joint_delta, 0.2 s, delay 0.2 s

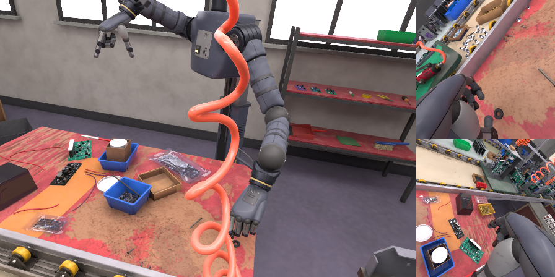R joints 111 5 -92 90 -106 87 -94, 530 90 1181, 0 0 -100, 100 0 0, 72, tips 15 -12 123, 15 105 124, 6 44 75, -10 40 66, -22 39 60. L joints -11 37 40 78 46 -58 -18, 375 665 811, 0 1 -100, -92 -39 0, 19, tips 17 -23 107, 17 -71 108, 6 -43 74, -10 -40 66, -22 -39 60. Torso joints 753. Camera 733 1003 1330, -50 -73 -45, -84 53 8

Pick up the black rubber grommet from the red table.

R500500500500500500500499t500500500i500500500m499500500r499500500l500500500 L516488481448504544468501t500500500i500500500m500500500r500500499l500500500
